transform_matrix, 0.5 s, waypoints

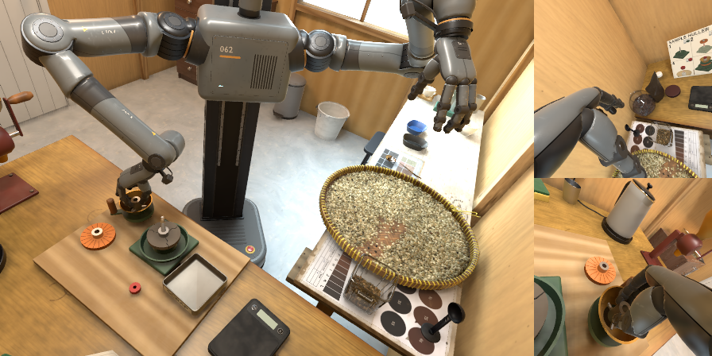R 329 -327 821, 0 1 -100, 1 -100 -1, 16, tips 16 31 123, 25 62 125, 6 64 125, -14 43 56. L 524 305 1281, 0 0 -100, -100 0 0, 96, tips 17 13 122, 29 -106 123, 6 -107 125, -18 -107 121. Base. Camera 1018 -179 1557, -71 25 -66, 19 97 16
right matrix: 1.000 0.006 0.003 0.329 0.006 -1.000 0.009 -0.327 0.003 -0.009 -1.000 0.821; gripper: 0.016; thumb: 0.016 0.031 0.123; index: 0.025 0.062 0.125; middle: 0.006 0.064 0.125; ring: -0.014 0.043 0.056
left matrix: -0.001 -1.000 0.000 0.524 -1.000 0.001 0.000 0.305 0.000 0.000 -1.000 1.281; gripper: 0.096; thumb: 0.017 0.013 0.122; index: 0.029 -0.106 0.123; middle: 0.006 -0.107 0.125; ring: -0.018 -0.107 0.121
base: 0.000 0.000 0.000

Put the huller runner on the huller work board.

right matrix: 1.000 0.006 0.004 0.328 0.005 -1.000 0.006 -0.327 0.004 -0.006 -1.000 0.795; gripper: 0.014; thumb: 0.017 0.030 0.123; index: 0.025 0.063 0.125; ring: -0.013 0.042 0.056
left matrix: -0.001 -1.000 0.000 0.524 -1.000 0.001 -0.001 0.306 0.001 0.000 -1.000 1.281
